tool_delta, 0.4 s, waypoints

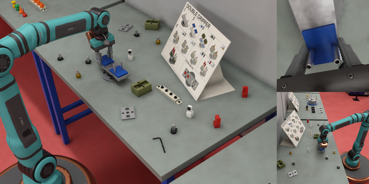R -250 1052 1625, 0 100 0, -82 0 -57, 56. Base. Camera 1119, -5 62 79, 100 8 0

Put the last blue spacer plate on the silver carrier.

R501500504500500500520 B500500500
